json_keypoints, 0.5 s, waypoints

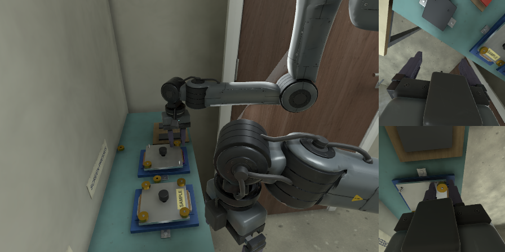R 300 -465 49, 0 0 -100, -96 27 0, 33. L 390 -42 129, 0 0 -100, 0 -100 0, 94. Base. Camera 557 123 517, -40 -75 -53, -88 47 -1
{"right": {"points": [300.0, -465.0, 169.4, 325.0, -472.5, 49.3, 274.0, -458.1, 49.5]}, "left": {"points": [389.9, -41.5, 249.0, 389.9, -98.5, 129.0, 389.9, 15.5, 129.0]}, "base": [0.0, 0.0, 0.000]}

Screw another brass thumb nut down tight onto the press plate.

{"right": {"points": [299.8, -465.6, 169.5, 317.6, -445.8, 49.6, 281.6, -484.7, 49.5]}, "left": {"points": [390.0, -41.6, 249.2, 390.0, -98.6, 129.2, 390.0, 15.4, 129.2]}, "base": [-0.1, -0.1, 0.000]}
